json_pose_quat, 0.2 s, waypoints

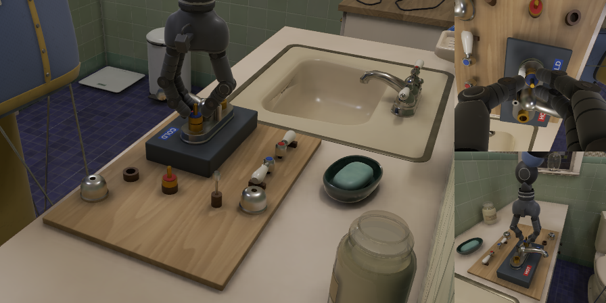R 579 36 120, 0 0 -100, -98 -20 0, 15, tips 0 -19 177, 15 17 178, -15 18 178. Camera 1051 -683 543, -42 74 -52, 86 51 3
{"arm": {"position": [0.579, 0.036, 0.120], "rotation": [0.001, -0.776, 0.631, 0.001], "gripper": 0.015, "thumb": [0.000, -0.019, 0.177], "index": [0.015, 0.017, 0.178], "middle": [-0.015, 0.018, 0.178]}}

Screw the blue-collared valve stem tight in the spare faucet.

{"arm": {"position": [0.579, 0.037, 0.120], "rotation": [0.001, -0.890, 0.456, 0.002], "thumb": [0.000, -0.019, 0.176], "index": [0.015, 0.018, 0.178]}}
